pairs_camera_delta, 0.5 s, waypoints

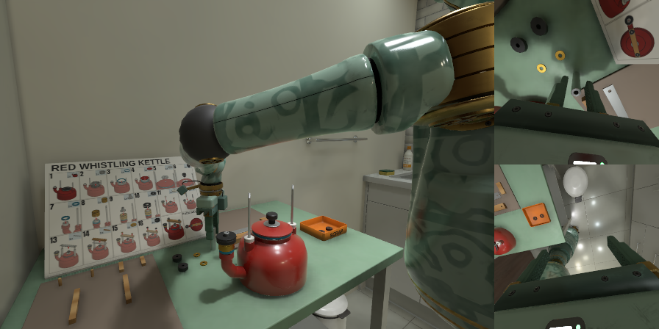R 499 -176 809, -2 99 15, 84 -7 53, 110. L -104 204 668, 1 99 13, 21 -13 97, 32. Base. Camera 345, 0 -99 -13

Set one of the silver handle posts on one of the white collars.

R: position x=+0 y=+1 z=+0 | L: position x=+0 y=+0 z=+0 rotation rx=-0.1 ry=+0.3 rz=+0.0 grip=-10 | base forward=+0 left=+0 turn_left=+0.0
